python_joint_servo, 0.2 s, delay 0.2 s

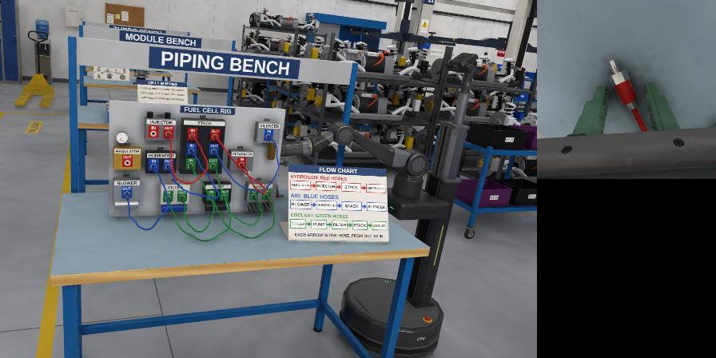R joints 4 79 18 10 99 -150, 758 -77 15, -27 18 -94, 56 83 0, 38. Torso joints 490. Base. Camera 1552 1924 753, -34 -89 -30, -94 32 11
arm.servo_j([0.070, 1.387, 0.320, 0.168, 1.721, -2.622])
arm.gripper.move(0.038)
torso.move(0.490)
base.move(0.000, 0.000, 0.000)

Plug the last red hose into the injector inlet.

arm.servo_j([0.071, 1.388, 0.317, 0.168, 1.724, -2.622])
arm.gripper.move(0.003)
